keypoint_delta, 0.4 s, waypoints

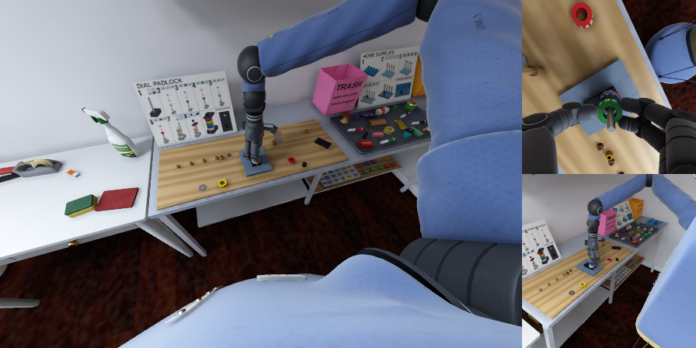R -24 556 542, 0 100 -1, -28 -1 -96, 30, tips 0 -28 158, 15 24 160, -15 25 160. Base. Camera 637, 0 79 61, 100 0 0

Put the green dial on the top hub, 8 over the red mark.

R500512500496500486504500514t500503499i500497499m500497499 B500500500
